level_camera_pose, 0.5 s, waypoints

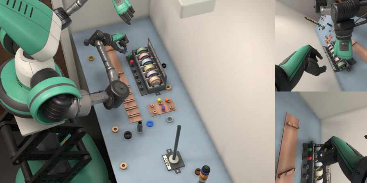R -71 1424 1328, 53 84 -12, 32 -6 94, 2, tips 14 34 124, 16 58 125, 6 44 66, -10 42 58, -22 41 52. L -51 1254 1369, 39 91 12, -30 1 95, 16, tips 15 -25 124, 15 -68 126, 6 -44 74, -10 -40 66, -21 -39 60. Base. Camera 1540, 0 80 60, 100 0 0
R482856582553584488532494594002t500500500i500500500m500500500r500500500l500500500 L487814592539591512470501595016t500500500i500500500m500500500r500500500l500500500 B500500500

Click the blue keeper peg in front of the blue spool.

R493856561519598495523500597000t501512496i501489496m500501497r500501499l500501498 L487814592539591512470500595016
